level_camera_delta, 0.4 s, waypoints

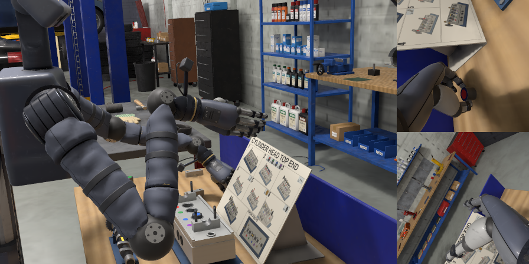R 102 233 1177, 58 16 80, 75 27 -60, 96, tips 15 -12 123, 21 106 124, 4 106 125, -13 107 122, -28 104 102. L 80 645 1665, 37 90 24, -54 0 84, 16, tips 15 -24 125, 15 -66 126, 7 -44 74, -10 -40 66, -21 -39 60. Base. Camera 1452, -1 23 97, 100 5 0

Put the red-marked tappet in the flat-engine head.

R500500500 L499470499500498500485t502483495i503518494m500500497r500499498l501499498 B500500500
